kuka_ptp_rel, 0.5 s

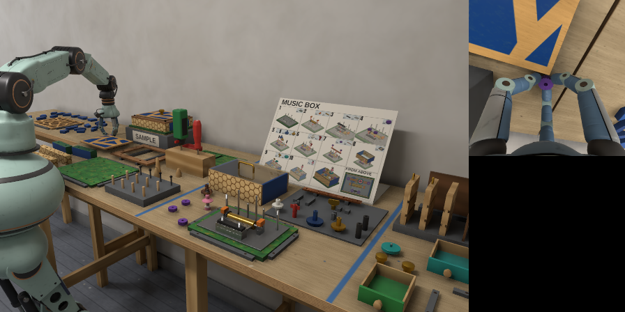R joints -33 70 43 -3 64 -45, 580 376 20, 0 -1 -100, 19 98 -1, 19, tips 0 -19 146, 14 8 146, -15 8 146. Torso joints 322. Base. Camera -428 -1160 466, 76 58 -30, 61 -79 1

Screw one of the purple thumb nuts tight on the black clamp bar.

PTP_REL {A1 1.61, A2 -12.44, A3 13.79, A4 -0.06, A5 -1.14, A6 -2.04}
GRIP(4.6)
